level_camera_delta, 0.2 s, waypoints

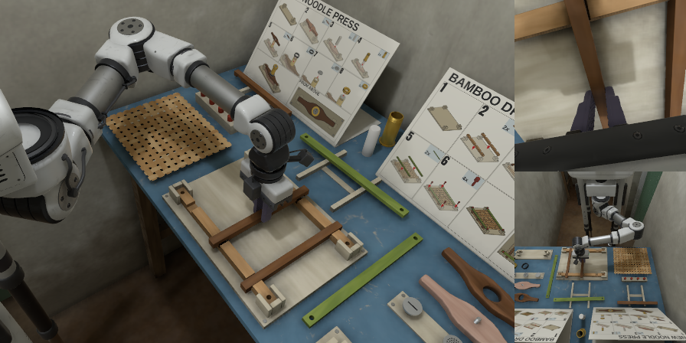R 56 691 566, 0 100 0, 61 0 -79, 17. Base. Camera 739, 5 71 70, 100 -7 0

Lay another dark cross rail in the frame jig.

R500505500500500500483 B500500500
